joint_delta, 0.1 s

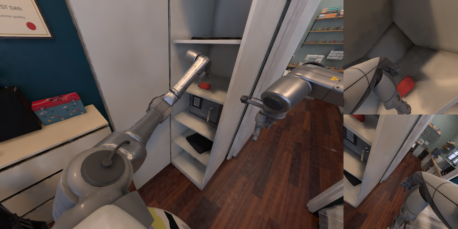R joints 98 30 -69 83 -115 86 -107, 650 78 1077, 0 0 -100, 100 0 0, 104, tips 9 -10 133, 25 112 135, 7 113 135, -11 113 131. L joints 64 46 -11 69 36 -73 4, 855 484 1168, 33 15 -93, -94 6 -32, 90, tips 10 2 134, 25 -104 135, 6 -104 136, -12 -104 131. Torso joints 686. Camera 120 66 1409, 59 60 -54, 71 -70 0

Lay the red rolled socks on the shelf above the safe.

L437529542646513416542500t500500500i500499500m500499499r500499500
